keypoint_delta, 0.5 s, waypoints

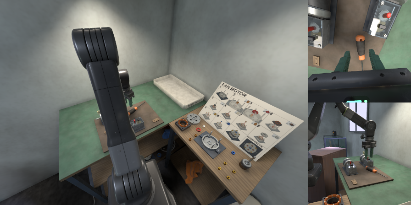R -189 553 621, 1 100 0, -79 1 62, 46. Camera 1528, 0 66 75, 100 0 0

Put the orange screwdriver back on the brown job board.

done
